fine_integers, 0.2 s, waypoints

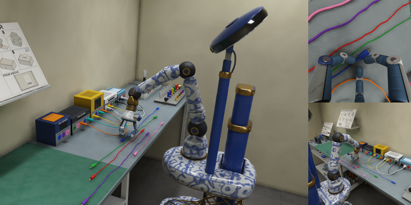R 435 171 822, 1 44 -90, 87 44 22, 22, tips 0 -19 133, 17 10 133, -17 10 133. Base. Camera -182 1572 1573, 29 -90 -33, -94 -34 8
43457,17058,82174,-14383,-24745,-5805,2229,0,-1893,13263,1655,964,13253,-1680,959,13272,0,0,0

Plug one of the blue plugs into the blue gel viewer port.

43541,17597,81113,-14397,-24745,-5812,1782,0,-1637,13216,1447,868,13161,-1476,849,13181,6,-1,-1
